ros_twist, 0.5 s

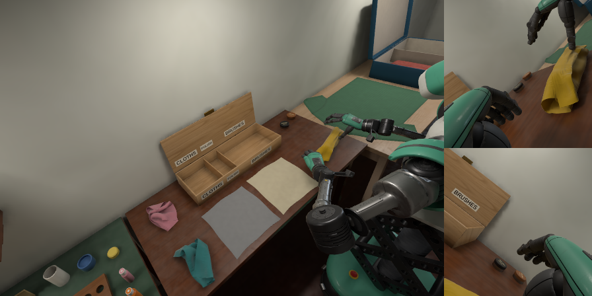R 472 -107 921, 64 13 -75, 74 14 66, 95, tips 15 -8 124, 22 102 125, 4 102 126, -13 102 122, -28 101 104. L 427 115 863, 40 -33 -86, -66 54 -52, 61, tips 15 -9 124, 21 -85 125, 4 -85 125, -13 -86 122, -28 -88 109. Base. Camera 17 835 1692, 66 -39 -65, -61 -78 -15

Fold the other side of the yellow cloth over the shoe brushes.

right_twist: {linear: {x: 0.032, y: 0.013, z: -0.012}, angular: {x: 0.00, y: 0.00, z: -0.01}}
right_gripper: {position: 0.096}
right_thumb: {thumb_x: 0.000, thumb_y: -0.008, thumb_z: -0.004}
right_index: {index_x: 0.000, index_y: 0.005, index_z: -0.004}
right_middle: {middle_x: 0.000, middle_y: 0.008, middle_z: -0.002}
right_ring: {ring_x: 0.000, ring_y: 0.010, ring_z: 0.000}
right_little: {little_x: 0.000, little_y: 0.007, little_z: -0.003}
left_twist: {linear: {x: 0.022, y: 0.032, z: 0.007}, angular: {x: 0.05, y: 0.06, z: -0.18}}
left_gripper: {position: 0.068}
left_thumb: {thumb_x: 0.000, thumb_y: 0.007, thumb_z: 0.000}
left_index: {index_x: 0.000, index_y: -0.005, index_z: 0.000}
left_middle: {middle_x: 0.000, middle_y: -0.004, middle_z: 0.000}
left_ring: {ring_x: 0.000, ring_y: -0.005, ring_z: 0.000}
left_little: {little_x: 0.000, little_y: -0.005, little_z: -0.002}
cmd_vel: {linear: {x: 0.000, y: 0.000}, angular: {z: 0.000}}
